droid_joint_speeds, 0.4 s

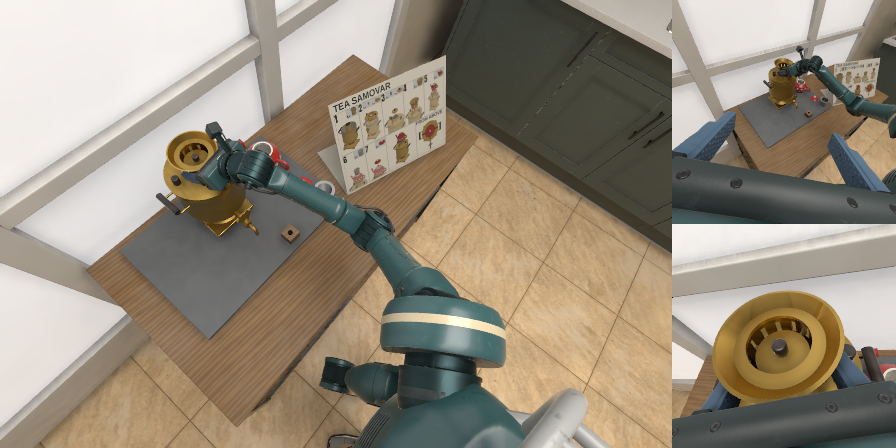R joints 21 44 8 95 -152 66 16, 577 -532 272, 79 -28 -54, -34 -94 0, 80. L joints 89 41 -38 117 -76 75 5, 378 44 572, 29 -83 -48, -96 -26 -12, 110. Torso joints 405. Base. Camera 240 -121 971, -1 -41 -91, -98 -16 8

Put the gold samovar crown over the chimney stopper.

[0.00, 0.00, 0.00, 0.00, 0.00, 0.00, 0.00, 0.14, 0.00, 0.00, 0.00, 0.00, 0.00, 0.00, 0.00, 0.00, 0.000, 0.000, 0.000, 0.000]
